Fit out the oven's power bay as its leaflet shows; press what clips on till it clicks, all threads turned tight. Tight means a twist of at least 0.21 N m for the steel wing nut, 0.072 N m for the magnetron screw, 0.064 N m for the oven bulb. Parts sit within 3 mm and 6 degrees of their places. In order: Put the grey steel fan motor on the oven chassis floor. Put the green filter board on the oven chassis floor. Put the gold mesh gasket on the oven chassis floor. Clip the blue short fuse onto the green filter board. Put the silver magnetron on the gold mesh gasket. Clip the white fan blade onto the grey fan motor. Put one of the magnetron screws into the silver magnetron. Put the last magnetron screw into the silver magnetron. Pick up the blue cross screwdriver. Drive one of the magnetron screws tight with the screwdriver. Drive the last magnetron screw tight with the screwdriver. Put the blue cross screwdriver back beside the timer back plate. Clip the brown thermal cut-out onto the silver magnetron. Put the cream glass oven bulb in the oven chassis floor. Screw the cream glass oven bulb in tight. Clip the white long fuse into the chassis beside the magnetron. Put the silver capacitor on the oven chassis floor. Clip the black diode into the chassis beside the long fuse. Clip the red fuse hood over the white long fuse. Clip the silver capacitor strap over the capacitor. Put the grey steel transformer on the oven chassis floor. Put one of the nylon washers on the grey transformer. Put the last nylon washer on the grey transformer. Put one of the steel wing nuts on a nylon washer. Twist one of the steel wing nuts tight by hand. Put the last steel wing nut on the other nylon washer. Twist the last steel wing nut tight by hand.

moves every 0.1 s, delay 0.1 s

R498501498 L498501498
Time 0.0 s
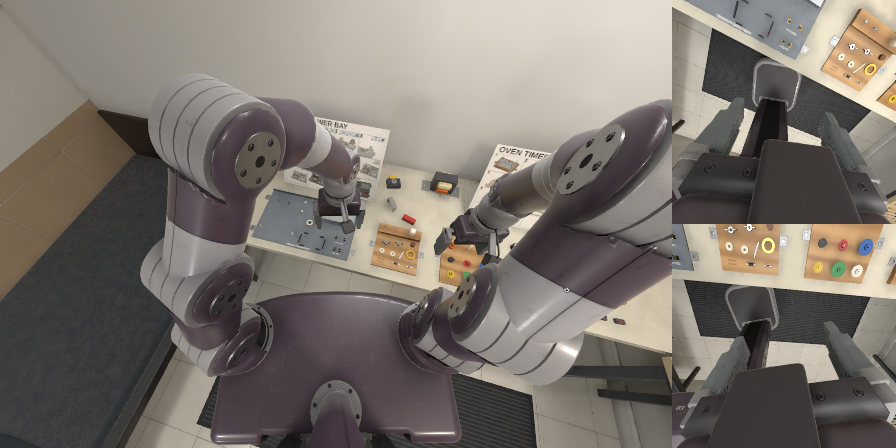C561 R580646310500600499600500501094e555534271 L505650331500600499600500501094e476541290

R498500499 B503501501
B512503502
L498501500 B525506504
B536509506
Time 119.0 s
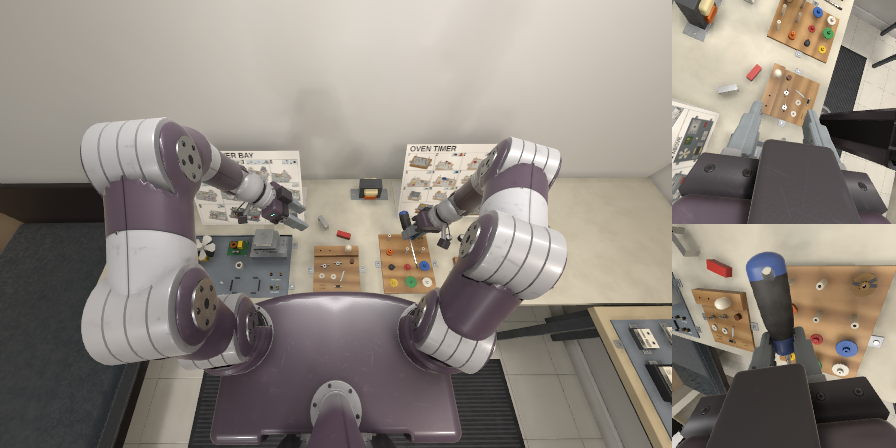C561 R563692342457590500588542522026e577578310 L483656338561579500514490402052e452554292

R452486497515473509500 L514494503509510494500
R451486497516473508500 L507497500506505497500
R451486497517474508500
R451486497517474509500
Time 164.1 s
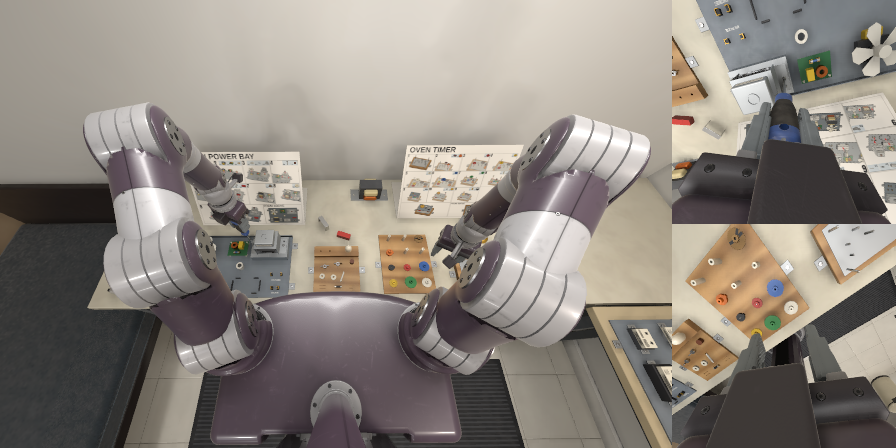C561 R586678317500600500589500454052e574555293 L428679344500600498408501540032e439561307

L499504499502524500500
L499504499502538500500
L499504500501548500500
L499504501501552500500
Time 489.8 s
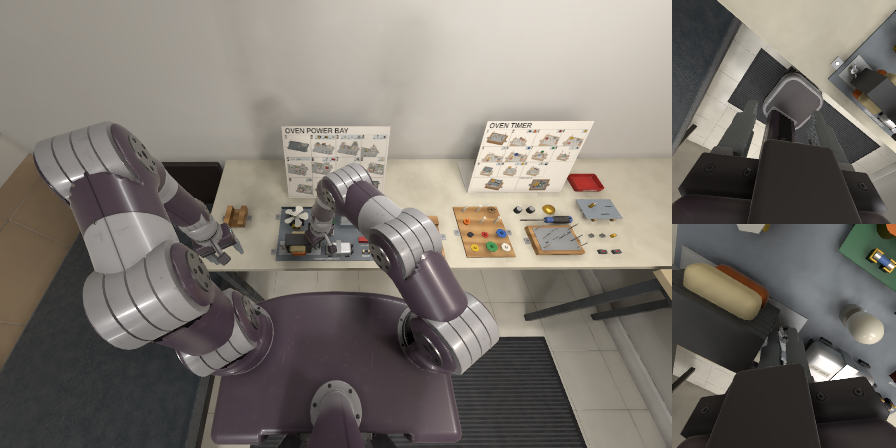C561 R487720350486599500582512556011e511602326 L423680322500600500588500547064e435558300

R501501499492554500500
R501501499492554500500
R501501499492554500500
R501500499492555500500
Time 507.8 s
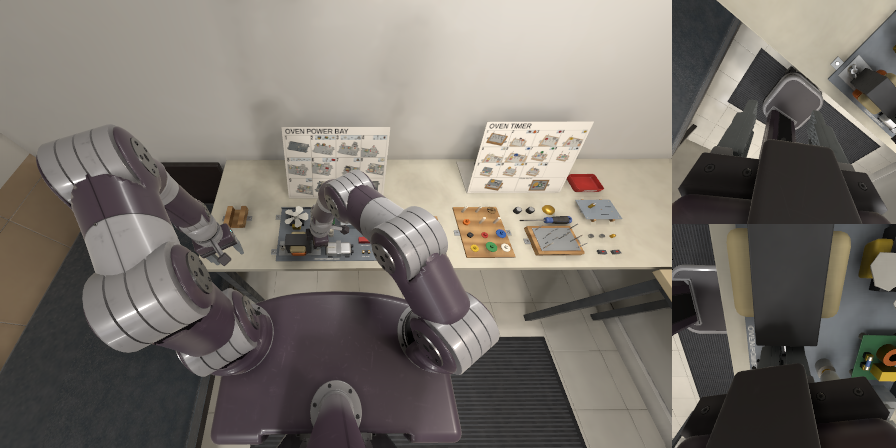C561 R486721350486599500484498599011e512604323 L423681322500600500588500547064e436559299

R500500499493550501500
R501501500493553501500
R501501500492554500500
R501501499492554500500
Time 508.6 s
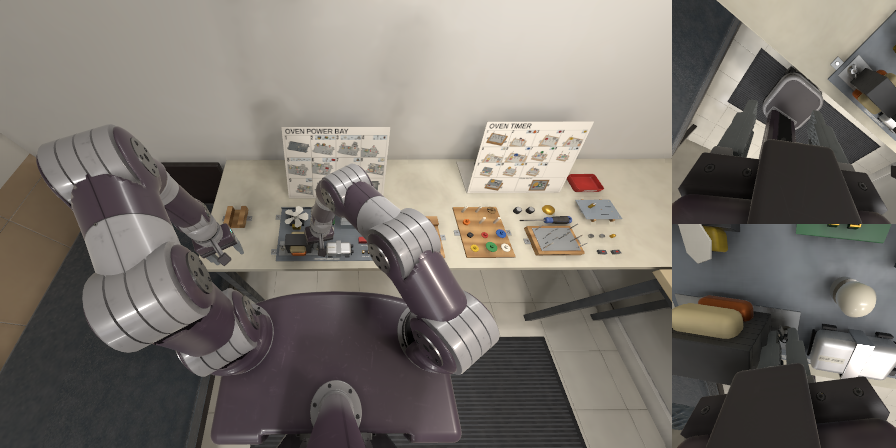C561 R486722350486599500599514508011e510603326 L423681322500600500588500547064e436559299

R501501499492554500500
R500501499492554500500
R500501499492554500500
R500500500492554500500
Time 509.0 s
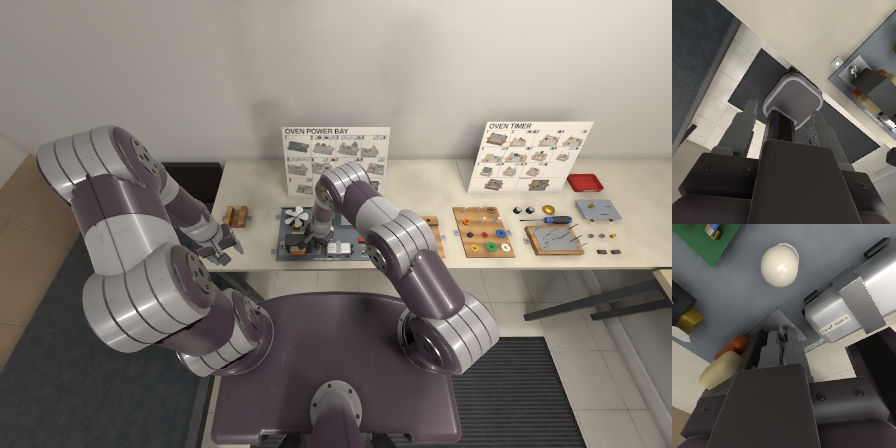C561 R487722350486599500579511440011e509602327 L423681322500600500588500547064e436559299

R501500500493553501500
R501500500494547501500
R501501500495536500500
R500501500497521500500
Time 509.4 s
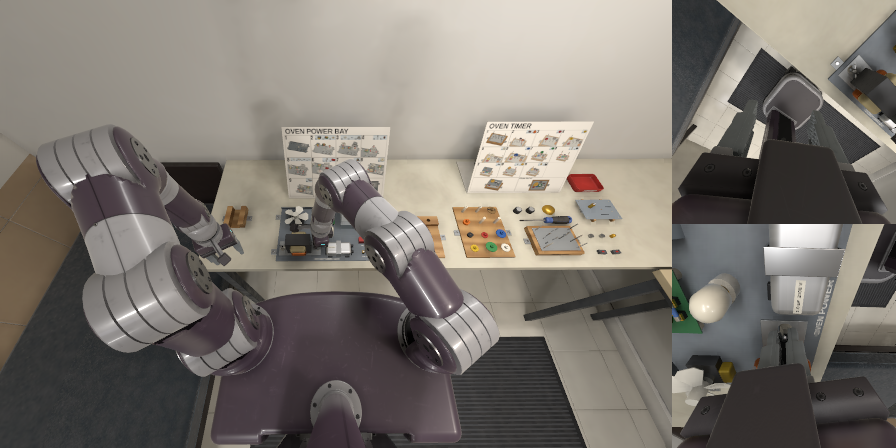C561 R487722350486599500515502401011e509602328 L423681322500600500588500547064e436559299

hold
hold
hold
hold
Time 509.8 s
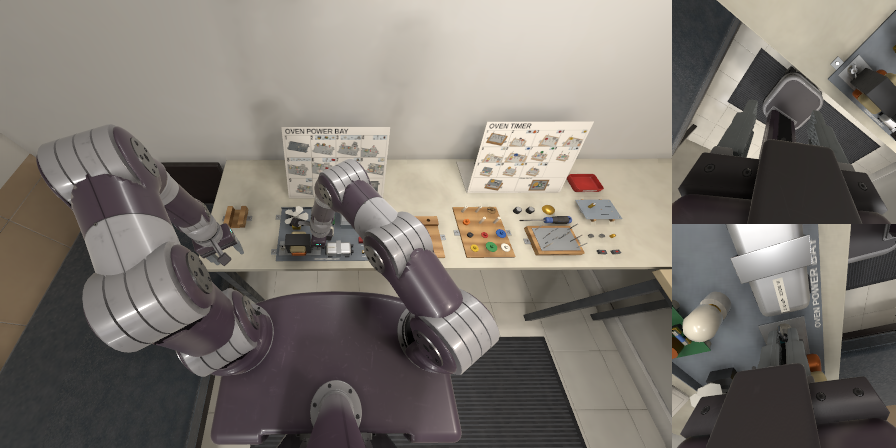C561 R486722350486599500496499400011e509602328 L423681322500600500588500547064e436559300

R501495499501497500500
R501491499501493500500
R501493499502485500500
R502498499504475500500
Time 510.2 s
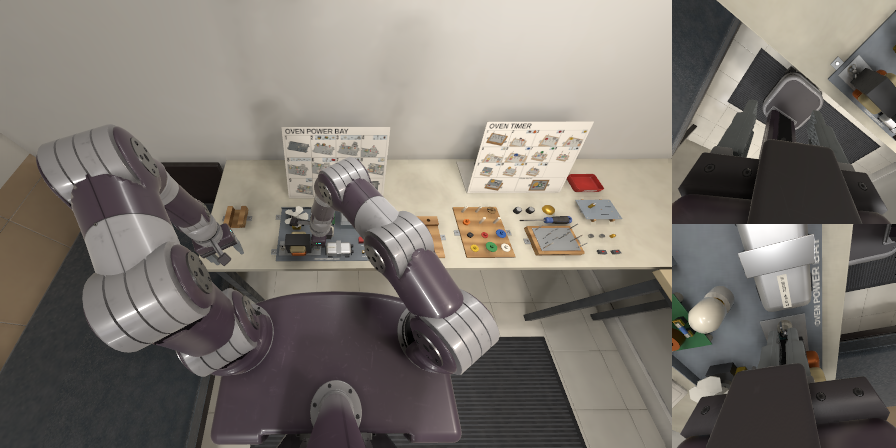C561 R486719350486599500501500400011e509600327 L423681322500600500588500547064e436559299

R502500499506461500500
R501501499507451500500
R501501499508447500500
R501501499508446500500
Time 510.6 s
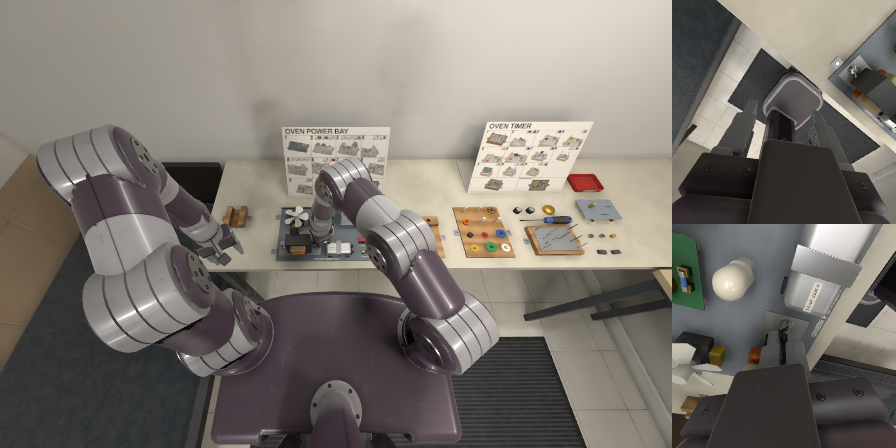C561 R486719350486599500561509421011e510600326 L423681322500600500588500547064e436559299

R501501498508446500500
R501501498508446500500
R501500499508445500500e500498500 Le501499498
R501501499508446500500
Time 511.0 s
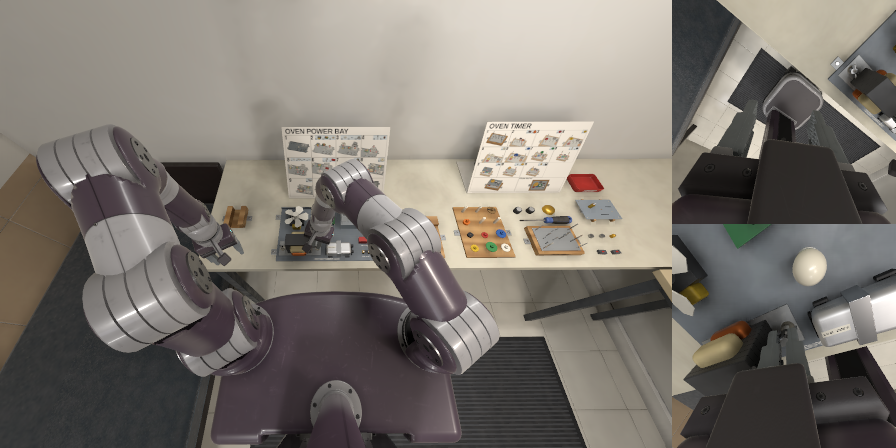C561 R486719350486599501597514482011e510600325 L423681322500600500588500547064e436559299

R501501499508446500500
R501501499508445499500
R501501499508446499500
R501501498508446500500
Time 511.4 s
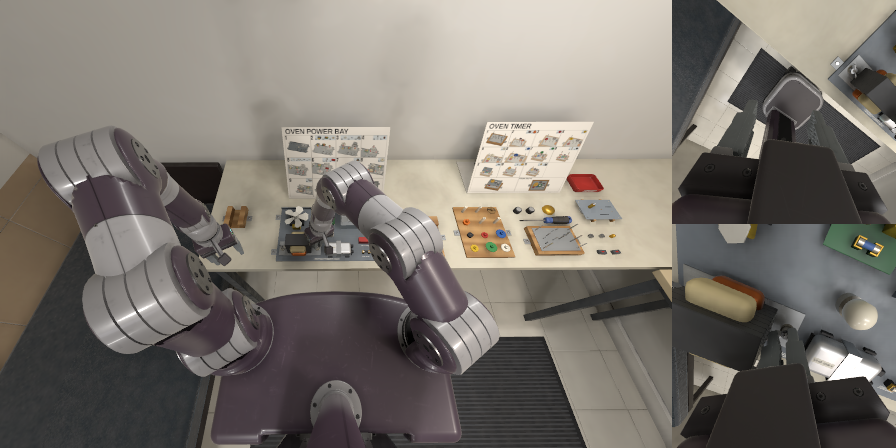C561 R486719350486599500578511561010e511601325 L423681322500600500588500547064e436559299

R501500499508446500500
R501500499508447500500
R501501499507453500500
R501502499505463500500
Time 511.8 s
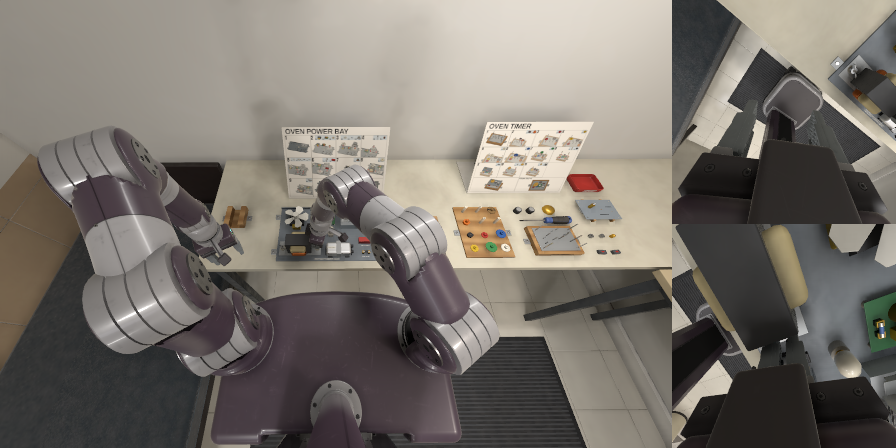C561 R486719350486599500510501600011e512602323 L423681322500600500588500547064e436559299

R501503499503479500500
R501504499
R501506499
R501506499500503500500
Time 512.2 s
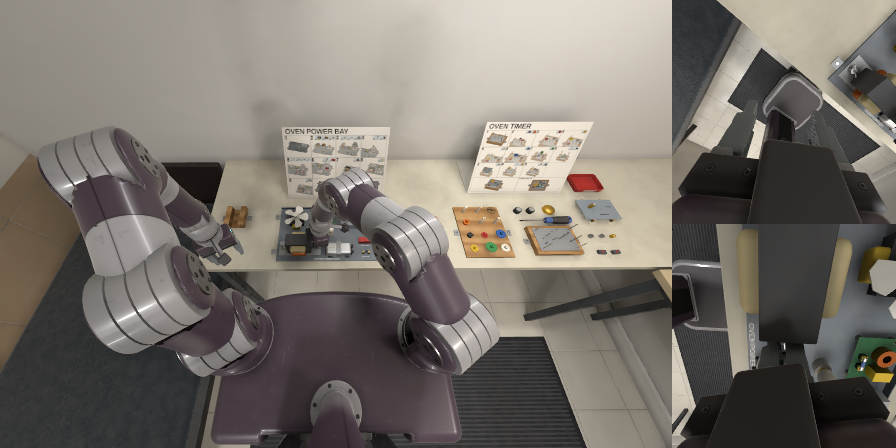C561 R486720350486599500474497597011e512603323 L423681322500600500588500547064e436559299

R501504499498515500500
R501501499496530500500
R501500500494542500500
R501501499493550500500
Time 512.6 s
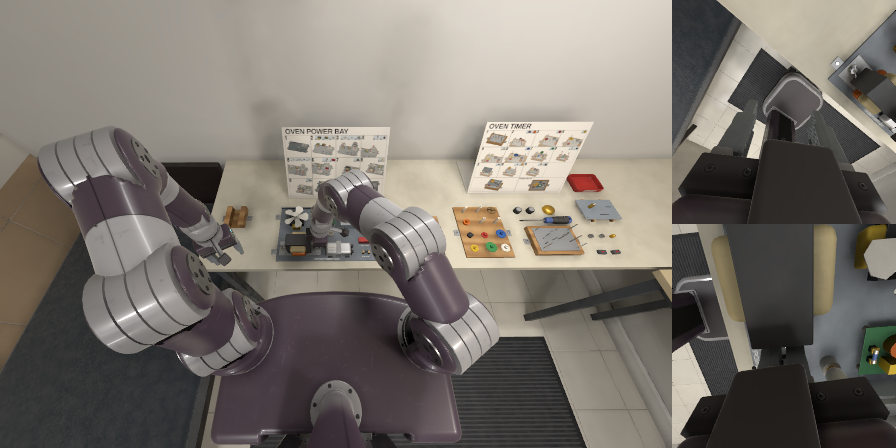C561 R486722350486599500506501600011e511604324 L423681322500600500588500547064e436559299

R501501500493554500500
R501501500492555501500
R501501500492554501500
R501501499492554500500
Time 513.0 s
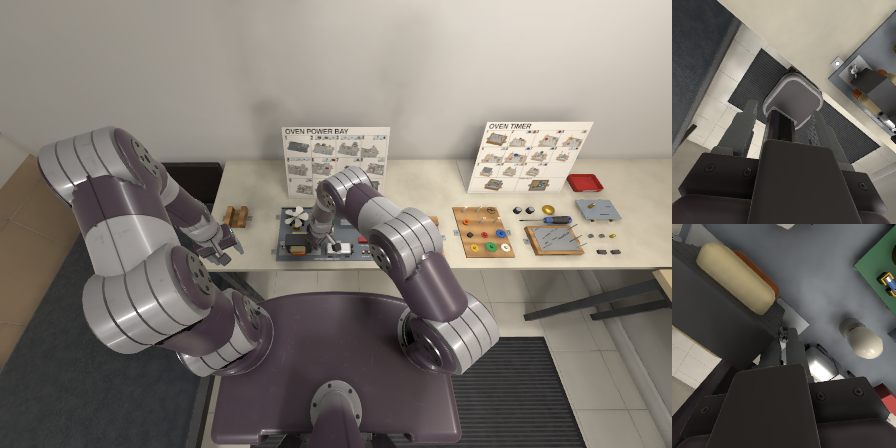C561 R487722350486599500569510572011e511604325 L423681322500600500588500547064e436559299

R501501499492554500500
R501501499492554500500
R501501499492554500500
R501501499492555500500
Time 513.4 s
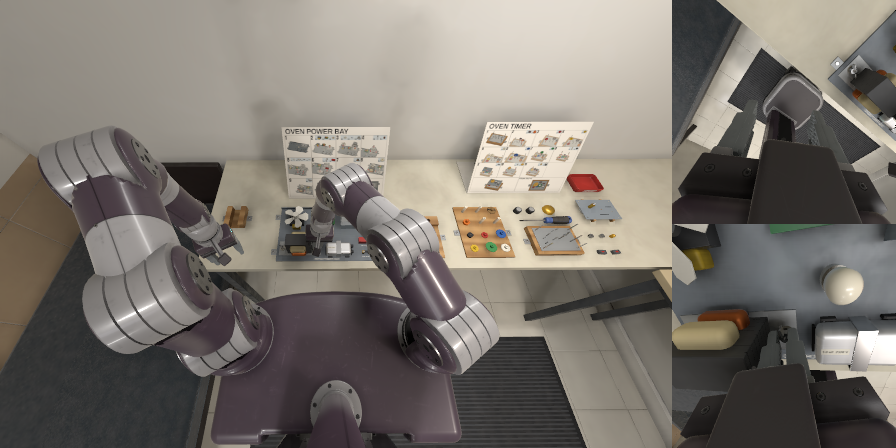C561 R487722350486599500599514498011e510603326 L423681322500600500588500547064e436559299

R500501499493554500500
R500501499493554500500
R500501499492554501500
R500501500492553501500
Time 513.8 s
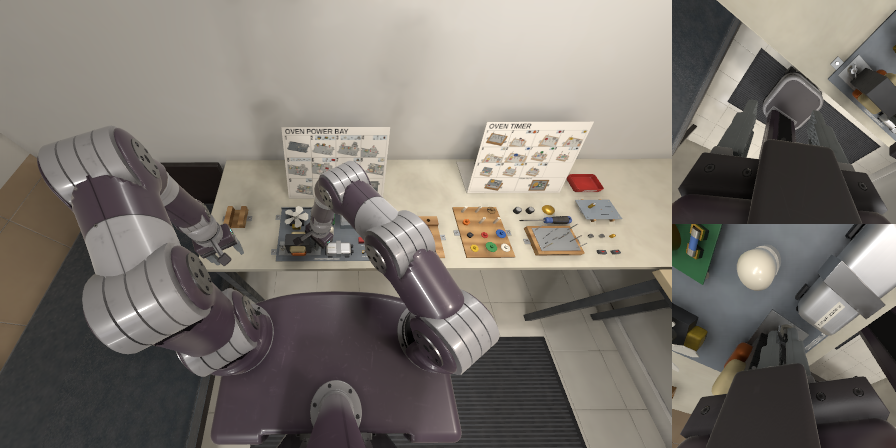C561 R486722350487599500566509425011e509603327 L423681322500600500588500547064e436559299

R501500500494546500500
R501500500495537500500
R501500500497521500500
R501500500499507500500
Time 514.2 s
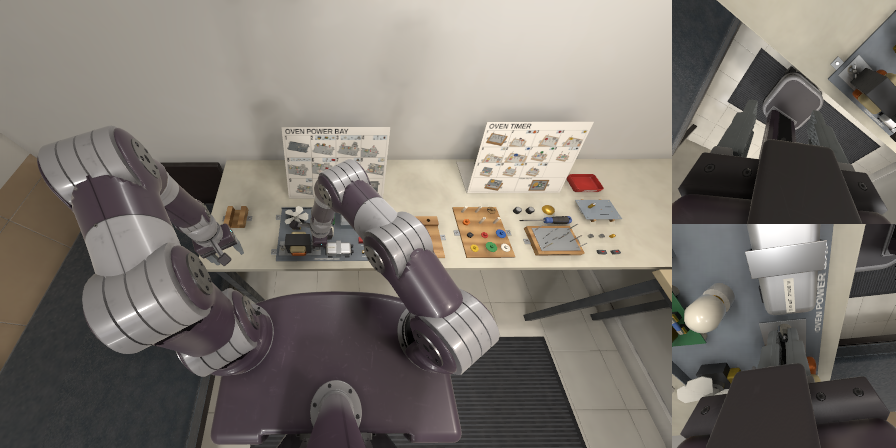C561 R487722350486599500502500400011e509602328 L423681322500600500588500547064e436559299

hold
hold
R501496500501497501500
R501492500502493501500
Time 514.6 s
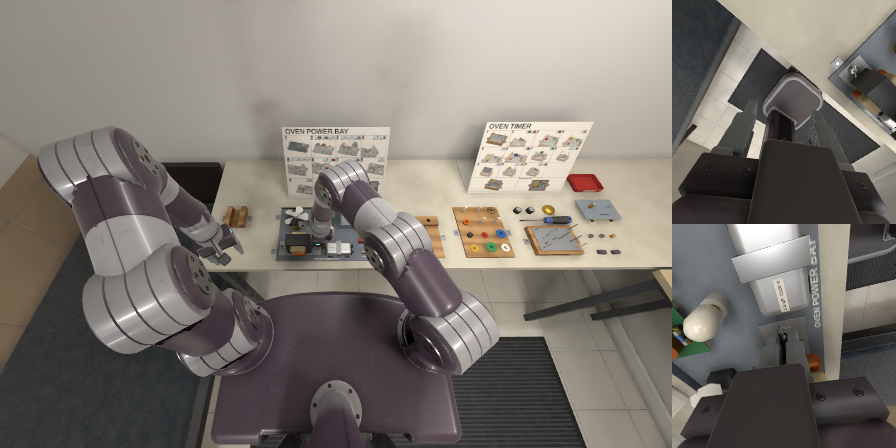C561 R487722350486599499496499400011e509602328 L423681322500600500588500547064e436559299

R501493499503484500500
R501498498504474500500
R501500498506462500500
R501501499507451500500
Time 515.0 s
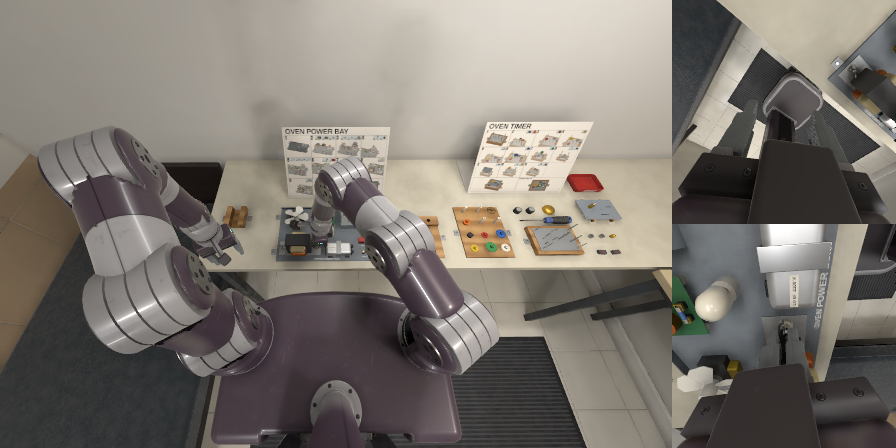C561 R486719350486599500519503402011e509600327 L423681322500600500588500547064e436559299

R501501499508446500500
R501501499508446500500
R501500499508446500500
R501501498508445499500
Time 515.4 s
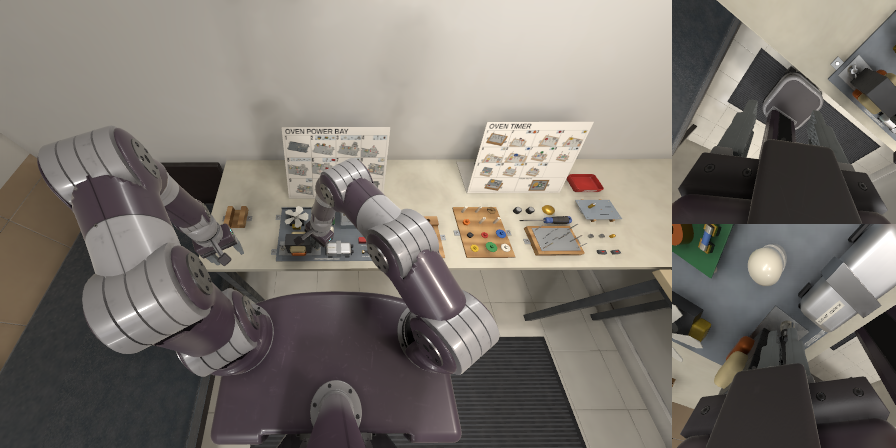C561 R486719350486599500587513453011e510600326 L423681322500600500588500547064e436559299

R501501499508446500500
R501501499508446500500
R501500499508446500500
R501501499508445500500
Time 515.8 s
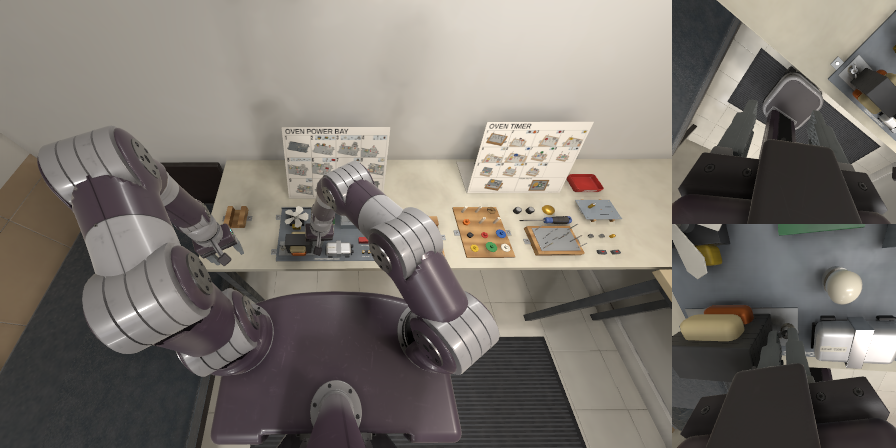C561 R486719350486599500593513533011e511601324 L423681322500600500588500547064e436559299

R501501499508446500500
R501501499508446500500
R501500499509446500500
R501501499508448500500
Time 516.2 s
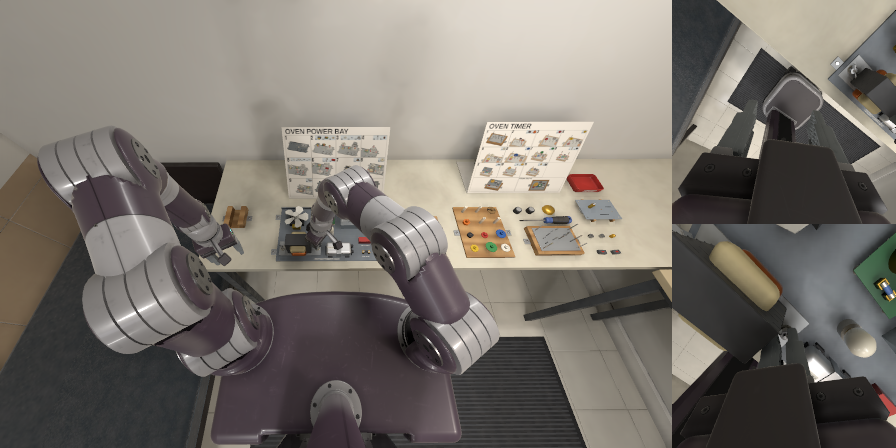C561 R486719350486599500548507588011e512602323 L423681322500600500588500547064e436559299

R501501499507454500500
R501501499506463500500
R501502499503479500500
R501505499501493500500
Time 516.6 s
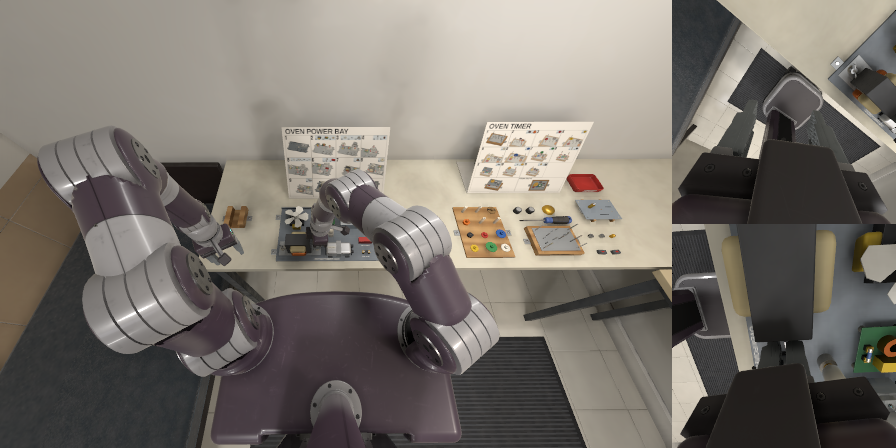C561 R486720350486599500481497598011e513603322 L423681322500600500588500547064e436559299

R501506499
R501506499500503500500
R501504499499513500500
R501502499497524500500
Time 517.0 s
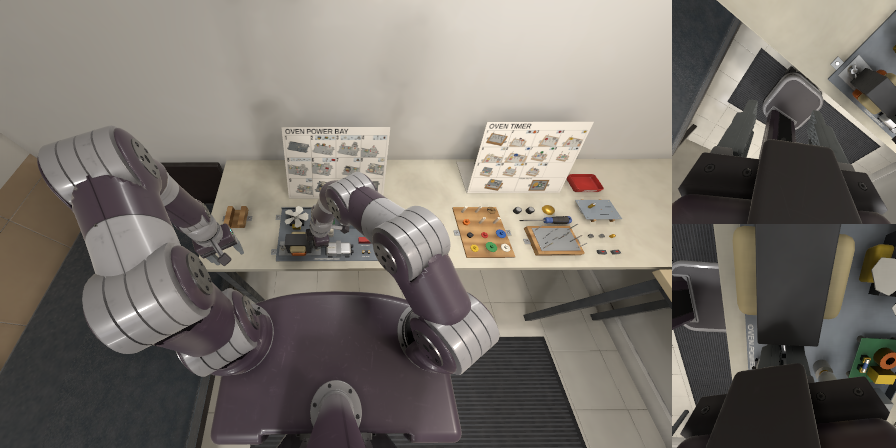C561 R487722350486599500476497597011e513605322 L423681322500600500588500547064e436559299

R501500499496529500500
R501500499496529500500
R500501499496524500500
R500501500497521500500
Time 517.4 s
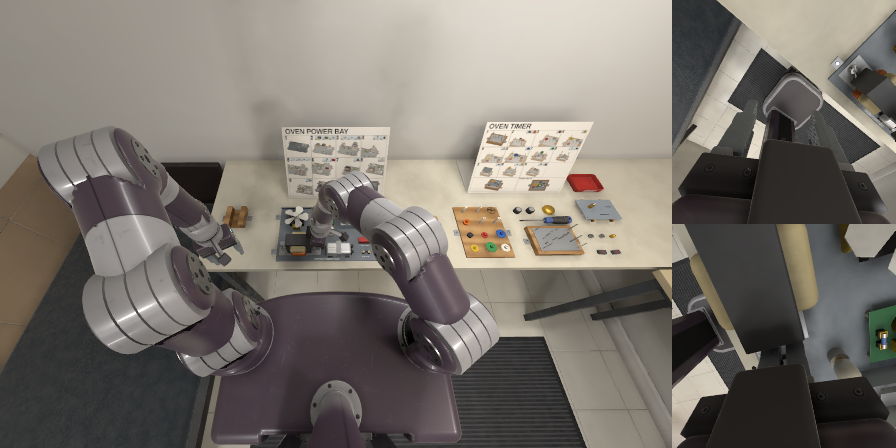C561 R486722350486599500520502598011e512605323 L423681322500600500588500547064e436559299

R501501500497522500500
R501501500496525501500
R501501500496527501500
R501500499496527500500
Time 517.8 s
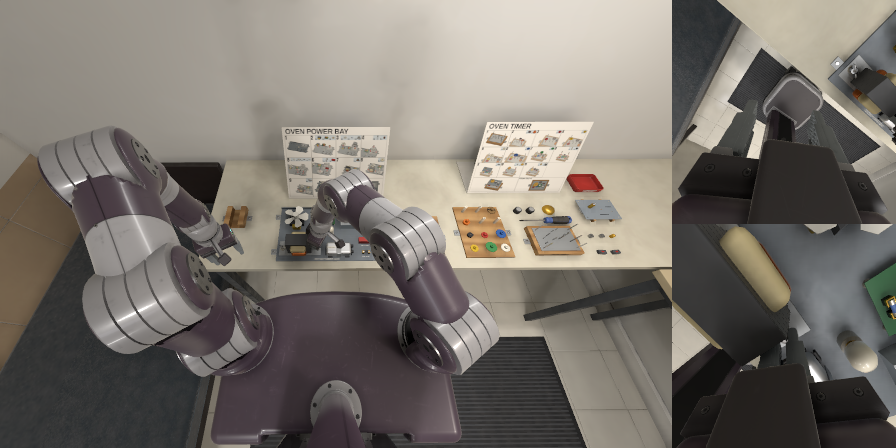C561 R486722350486599500548507588011e512605323 L423681322500600500588500547064e436559299

R501500499497524500500
R501501499498519500500
R501501499499510500500
R501501499499503500500
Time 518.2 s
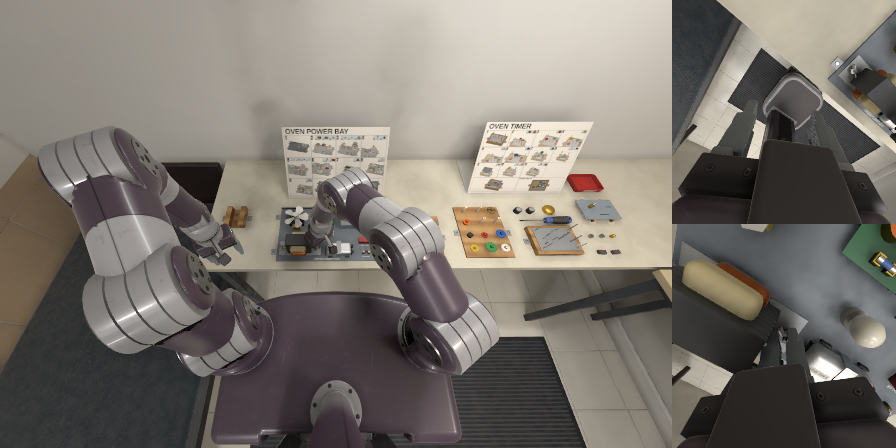C561 R486722350486599500576510565011e511604324 L423681322500600500588500547064e436559299

hold
hold
R501500499500503500500
R501500499499507500500
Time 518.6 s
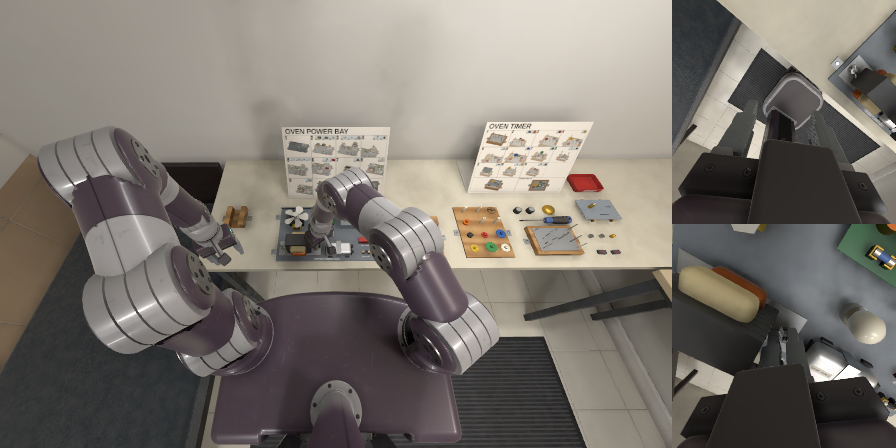C561 R486722350486599500577511562011e511604324 L423681322500600500588500547064e436559299

R501500499499510500500
R501500499499511500500
R501500499498511500500
R501501499498509501500
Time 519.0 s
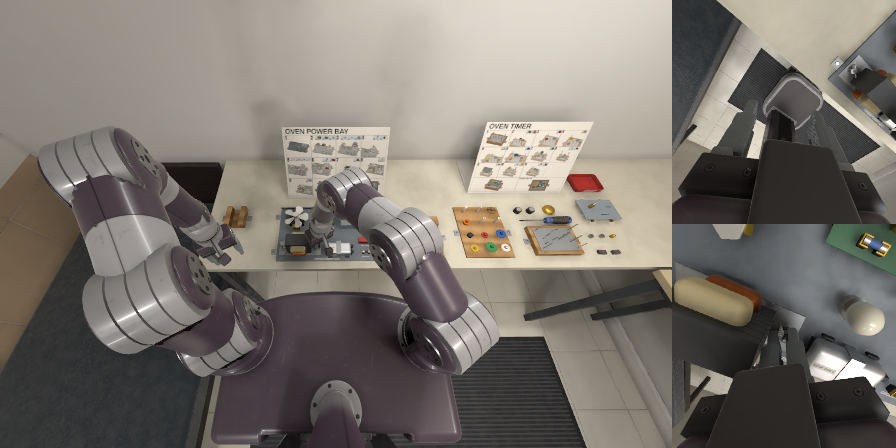C561 R486722350486599500585512551011e511604324 L423681322500600500588500547064e436559299

hold
R501501499500501500500
hold
hold
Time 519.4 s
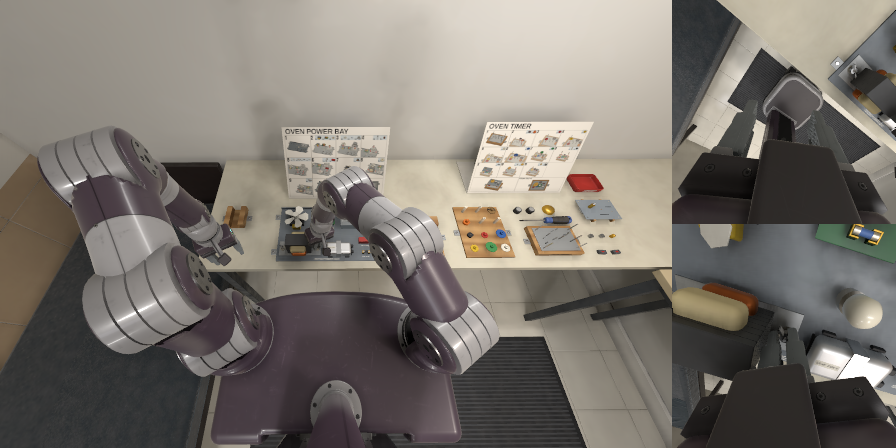C561 R486722350486599500589513544011e511604325 L423681322500600500588500547064e436559299

R501501499500504500500
R501501499499507500500
R501501499499509500500
R501501499499510500500
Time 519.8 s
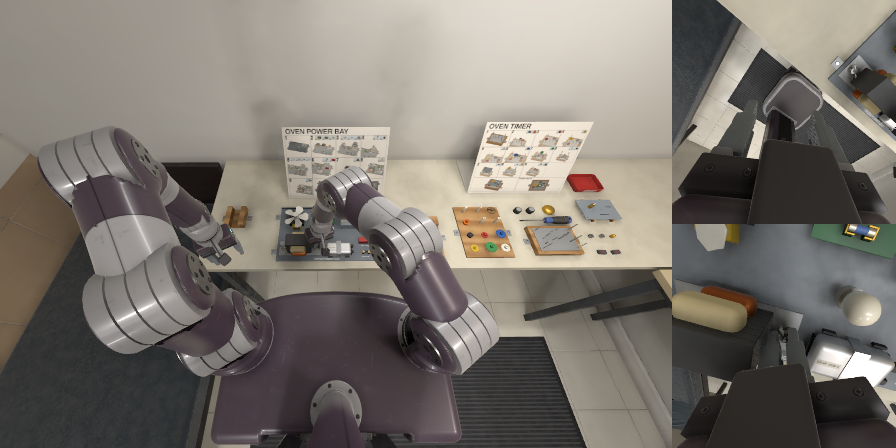C561 R486722350486599500591513540011e511604325 L423681322500600500588500547064e436559299

R501501499499510500500
R501501499499508500500
R501501499499505500500
hold
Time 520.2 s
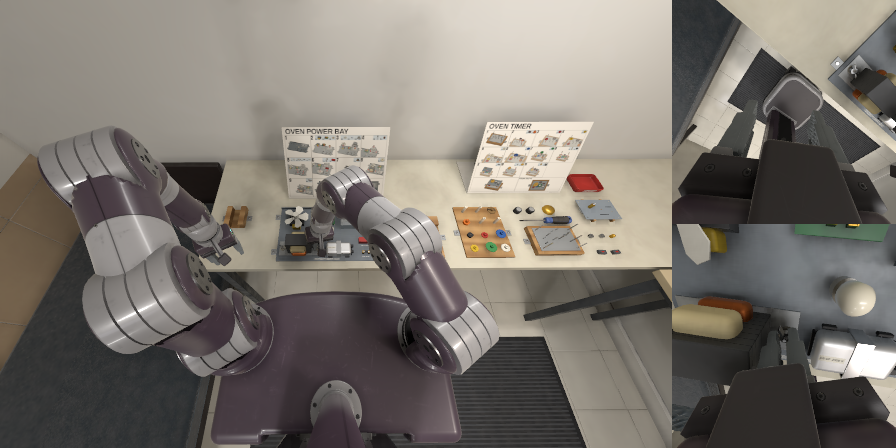C561 R487722350486599501595513527012e511604325 L423681322500600500588500547064e436559299

hold
R501500499499505501500
R501500499498510501500
R501500499498511500500
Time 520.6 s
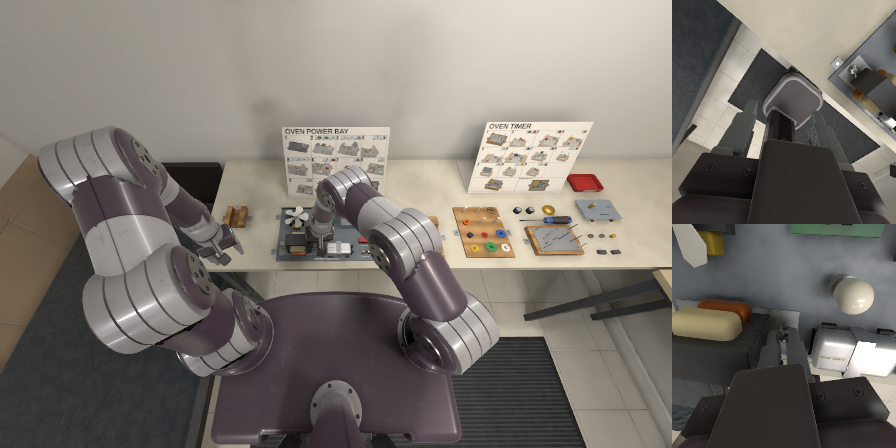C561 R487722350486599500597514520012e511604325 L423681322500600500588500547064e436559299

R501500499499510500500
R501501499499507500500
hold
R501501499500501500500
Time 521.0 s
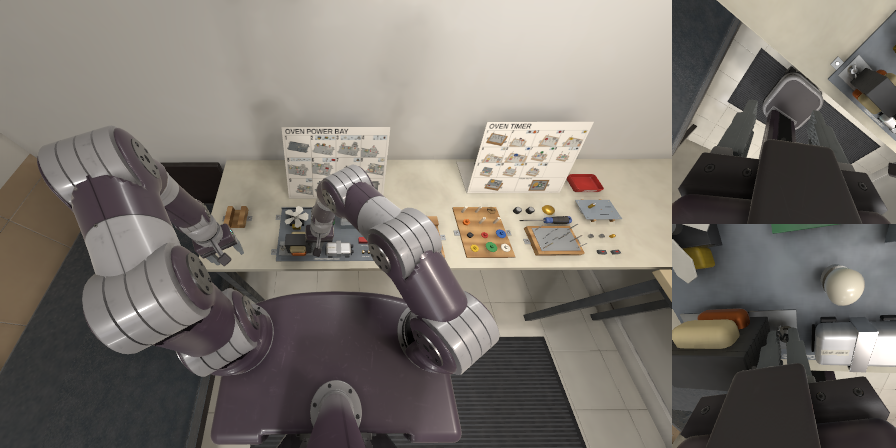C561 R487722350486599500599514509012e511603325 L423681322500600500588500547064e436559299

hold
R501501499500502500500
R501501499499507500500
R501500499498512500500
R501500499499510501500
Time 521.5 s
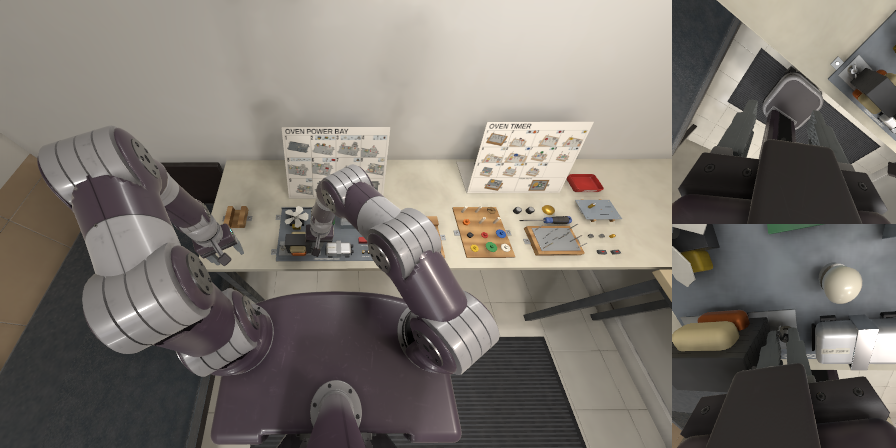C561 R487722350486599500599514504012e511603325 L423681322500600500588500547064e436559299

hold
R501501499500501500500
hold
hold
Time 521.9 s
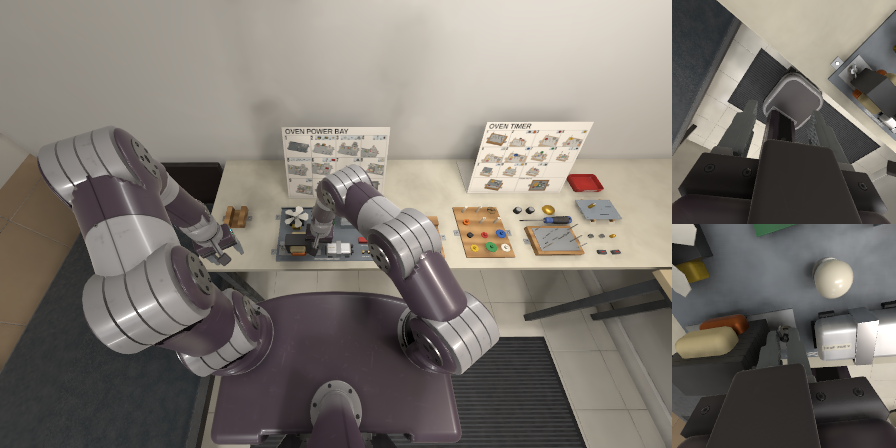C561 R487722350486599500599514496013e511603325 L423681322500600500588500547064e436559299

R501501499499504500500
R501501499498509500500
R501501499498512500500
R501501499498513500500
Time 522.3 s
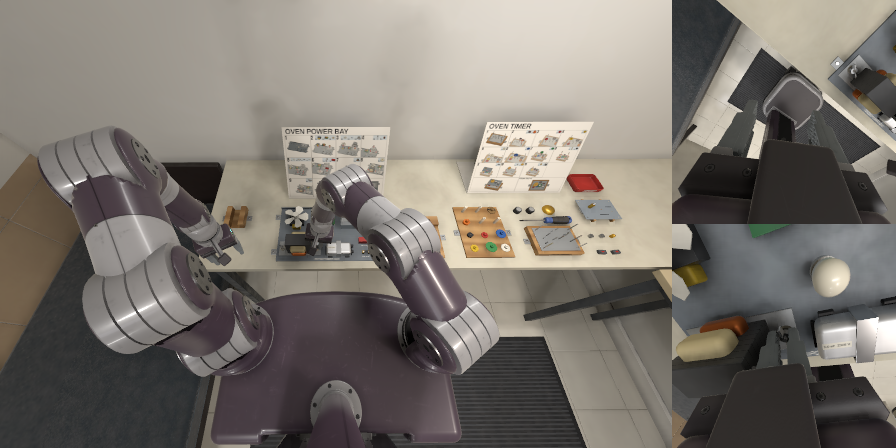C561 R487722350486599500599514491013e510603325 L423681322500600500588500547064e436559299

R501501499498513501500
R501501499499511501500
R501501499499507500500
hold
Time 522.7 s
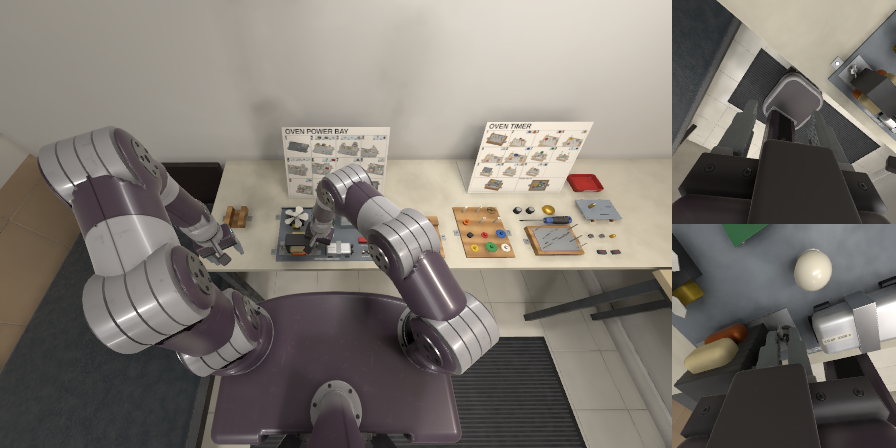C561 R487722350486599500595514473014e510603326 L423681322500600500588500547064e436559299

hold
R501500499503485500500
R501500499505471500500
R501500498503478500500
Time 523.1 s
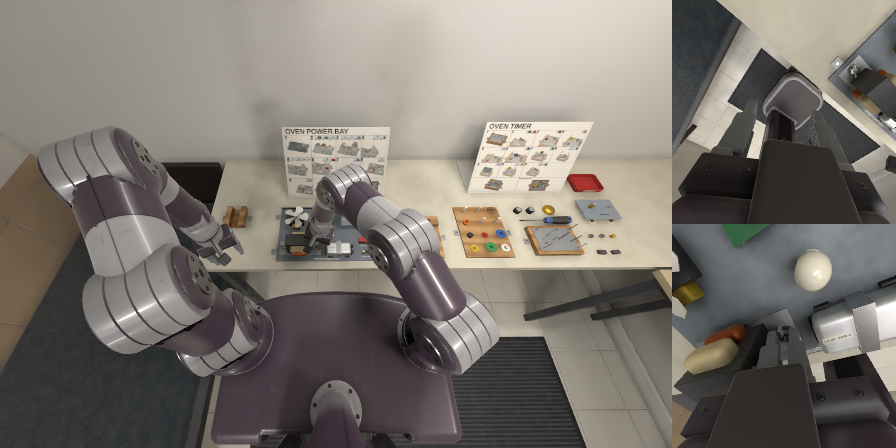C561 R487722350486599500597514481011e510603325 L423681322500600500588500547064e436559299

hold
hold
R501501500
R501500499500500500500 Le503501494
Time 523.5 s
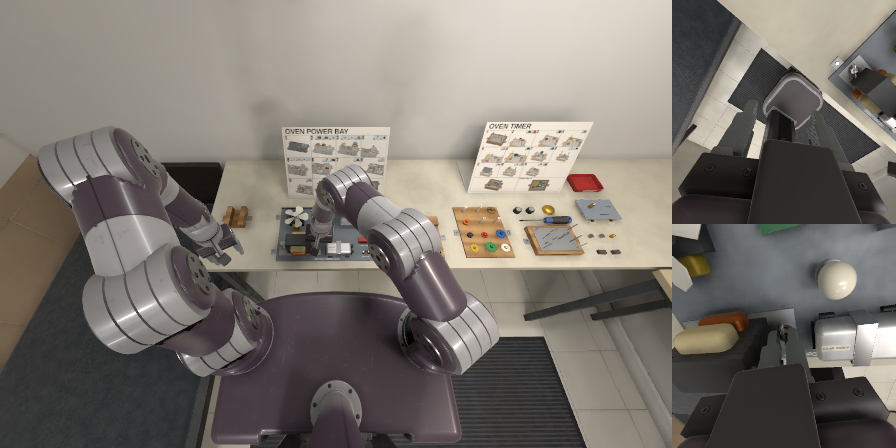C561 R487722350486599500599514501011e511603325 L423681322500600500588500547064e436559299

R501497499
R501494499
R503488500
R506483499500500498500
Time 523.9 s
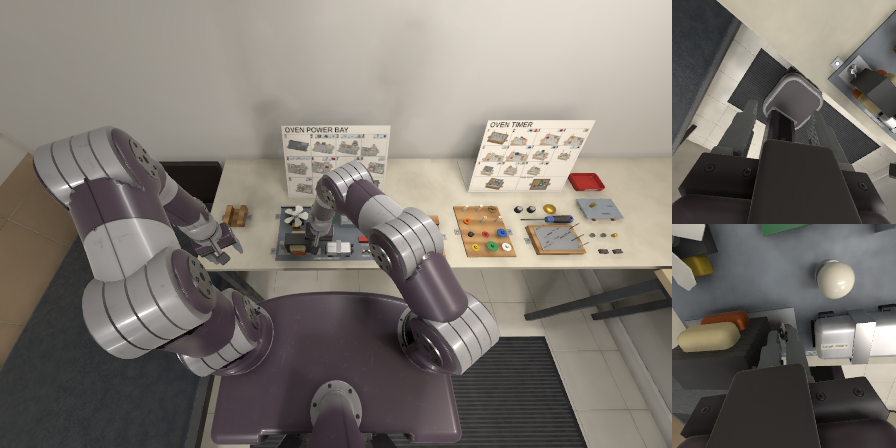C561 R487718350486599500599514501011e511600325 L423679322500600500588500547064e437558298

R506478499500500495500
R505475499500500493500
R504474499500500492500
R503475499500500492500
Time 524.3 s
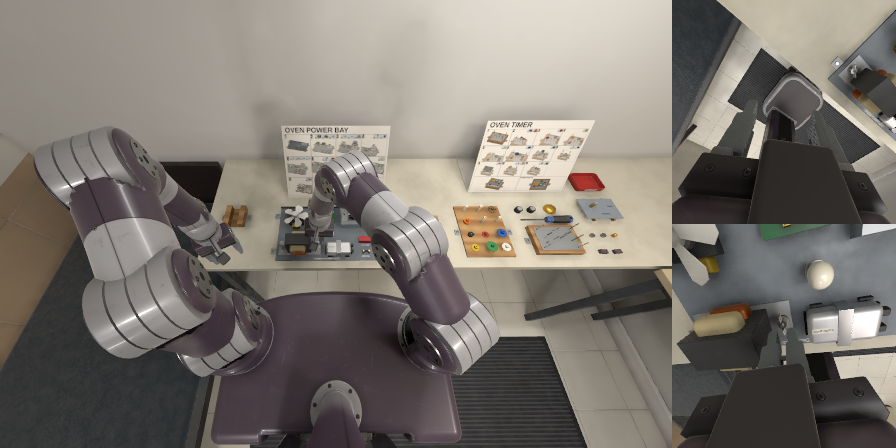C561 R489709350492600500600508501011e510591324 L423679322500600500588500547064e436558298

R512481496500502495500
R527489492499504498500
R540491490499505499500
R547490488500506499500
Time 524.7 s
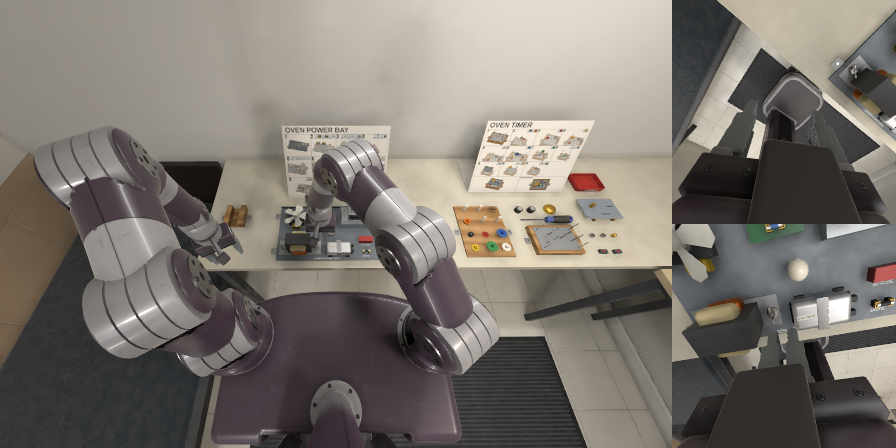C561 R495701348499600500600501498011e513583322 L423679322500600500588500547064e437558298

R550489486500507499500
R551488485500508499500
R551488485500508499500
R551489486500507500540
